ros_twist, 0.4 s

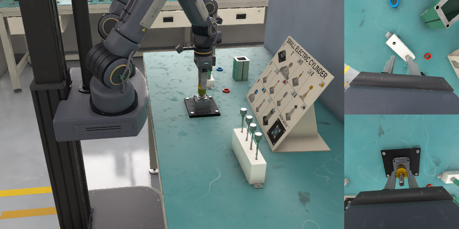R 390 4 103, 0 0 -100, -3 100 0, 30. L 460 253 117, 0 0 -100, 66 -75 0, 36. Base. Camera 136 -1270 680, 9 87 -48, 99 -11 -1

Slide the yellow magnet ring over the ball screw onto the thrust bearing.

right_twist: {linear: {x: 0.000, y: 0.000, z: 0.000}, angular: {x: 0.00, y: 0.00, z: 0.00}}
right_gripper: {position: 0.000}
left_twist: {linear: {x: 0.000, y: -0.086, z: -0.032}, angular: {x: 0.00, y: 0.00, z: 0.00}}
left_gripper: {position: 0.036}
cmd_vel: {linear: {x: 0.000, y: 0.000}, angular: {z: 0.000}}
